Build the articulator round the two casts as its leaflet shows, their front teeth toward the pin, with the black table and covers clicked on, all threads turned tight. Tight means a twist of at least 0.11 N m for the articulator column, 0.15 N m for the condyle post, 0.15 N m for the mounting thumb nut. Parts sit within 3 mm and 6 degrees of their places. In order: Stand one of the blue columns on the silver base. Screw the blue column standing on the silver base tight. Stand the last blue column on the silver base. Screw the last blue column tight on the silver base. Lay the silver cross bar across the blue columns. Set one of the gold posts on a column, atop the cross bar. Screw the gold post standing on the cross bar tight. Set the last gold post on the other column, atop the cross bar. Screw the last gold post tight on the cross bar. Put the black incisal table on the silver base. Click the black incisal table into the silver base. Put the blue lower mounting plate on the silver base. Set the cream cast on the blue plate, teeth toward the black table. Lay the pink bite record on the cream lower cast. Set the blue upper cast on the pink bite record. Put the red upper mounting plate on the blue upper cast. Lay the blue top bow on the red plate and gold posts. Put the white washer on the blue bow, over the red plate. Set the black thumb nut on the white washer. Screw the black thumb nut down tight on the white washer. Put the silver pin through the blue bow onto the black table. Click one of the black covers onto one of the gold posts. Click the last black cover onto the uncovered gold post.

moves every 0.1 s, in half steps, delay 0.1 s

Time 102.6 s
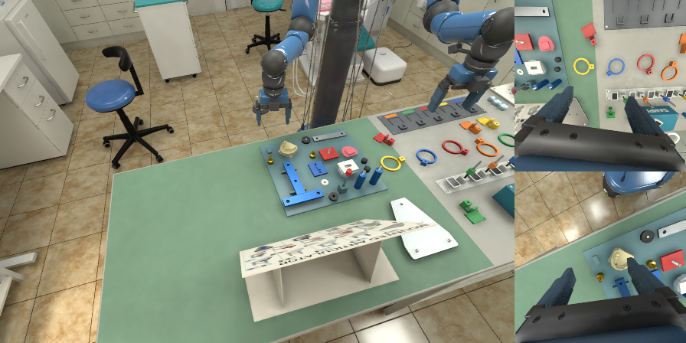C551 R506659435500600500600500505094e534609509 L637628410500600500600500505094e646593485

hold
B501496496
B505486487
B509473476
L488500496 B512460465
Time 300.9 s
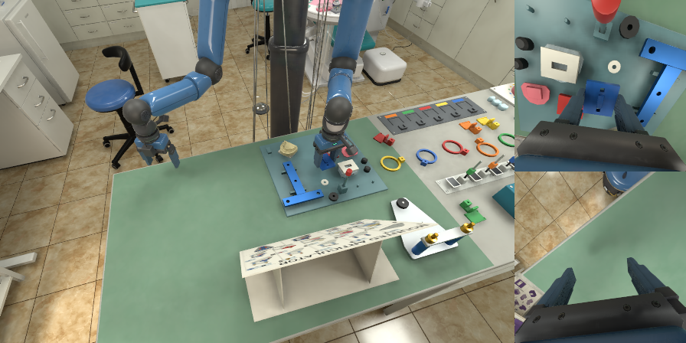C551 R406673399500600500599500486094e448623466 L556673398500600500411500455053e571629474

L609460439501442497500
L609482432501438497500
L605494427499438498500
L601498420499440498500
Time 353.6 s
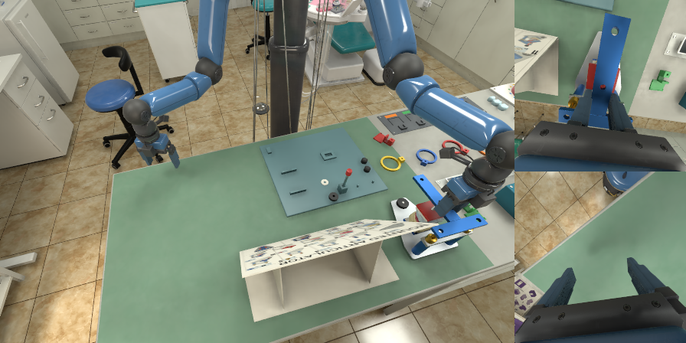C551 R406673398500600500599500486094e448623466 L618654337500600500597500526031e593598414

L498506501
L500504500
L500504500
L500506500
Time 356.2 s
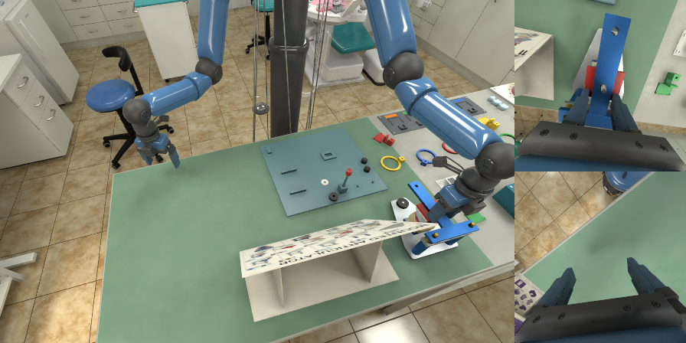C551 R406673398500600500599500486094e448623466 L617662337500600500597500526040e593598413

L498468501
L488458501500504500500
L472456502500512500500
L438472502500530500497
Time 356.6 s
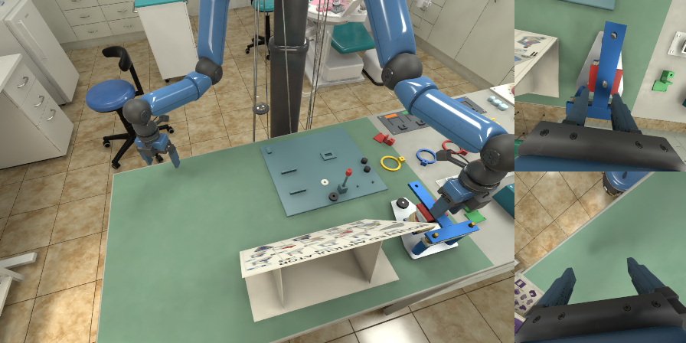C551 R406673398500600500599500486094e448623466 L614654337500600499598500522040e591599414

L403492504500548500500
L383500513502560499500
L379500526502568499500
L385500538501570502500
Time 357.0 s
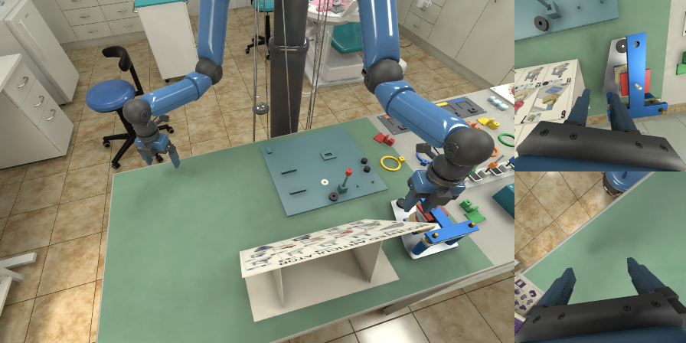C551 R406673398500600500599500486094e448623466 L590653340501600500597499478037e580606419

L393502550501570502500
L404506562500570500500
L413514575501570502500
L423538585501568502500
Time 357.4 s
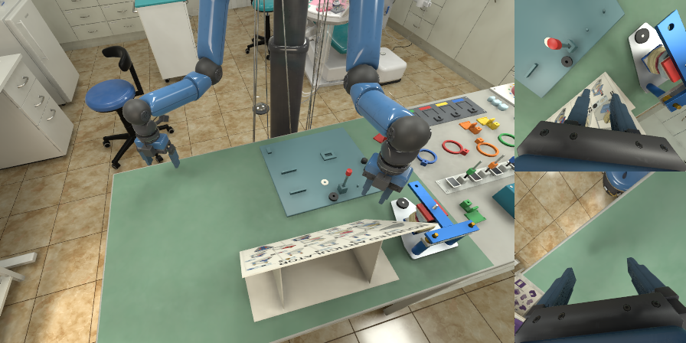C551 R406673398500600500599500486094e448623466 L568654353500600499572499430037e570616431

L431562597500568500500
L442578609500568500500
L451582612501566502500
L465580597503552501500
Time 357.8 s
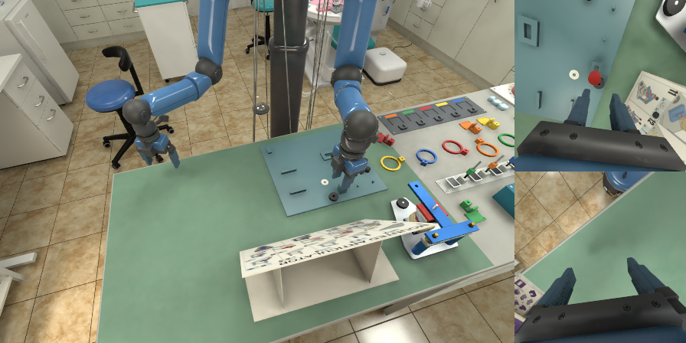C551 R406673398500600500599500486094e448623466 L554670376500600499527499404037e568626454

L480576573500536500500
L490556538500520500500
L497532514501508502500
L499514503
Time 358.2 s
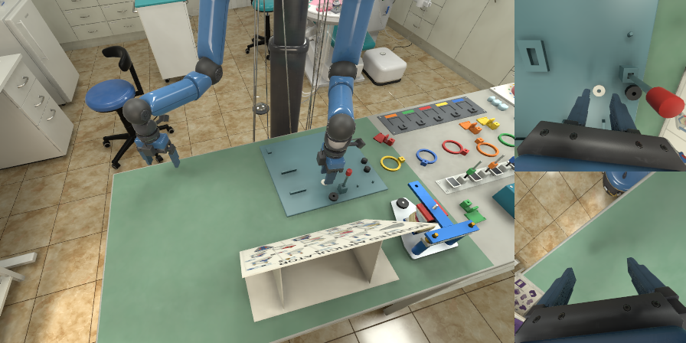C551 R406673399500600500599500486094e448623466 L551682386500600500509500400037e569628464

hold
hold
hold
hold
